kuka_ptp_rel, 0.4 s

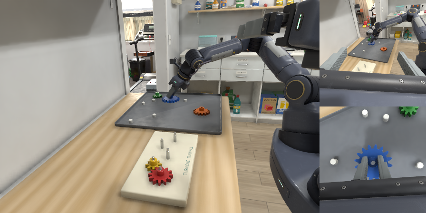R joints 55 45 67 96 87 -57 60, 587 -375 82, 53 -20 -82, -36 -93 0, 21. L joints 22 -20 -16 109 58 101 64, 290 241 392, 38 -92 -13, -92 -35 -20, 110. Torso joints 502. Camera 389 637 424, 23 -90 -36, -97 -23 -4

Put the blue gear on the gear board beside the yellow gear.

R: PTP_REL {A1 -4.13, A2 -2.31, A3 3.95, A4 5.46, A5 3.49, A6 -1.37, A7 -2.26}
R: GRIP(0.0)
L: PTP_REL {A1 -0.02, A2 0.03, A3 0.05, A4 -0.04, A5 0.02, A6 -0.05, A7 0.05}
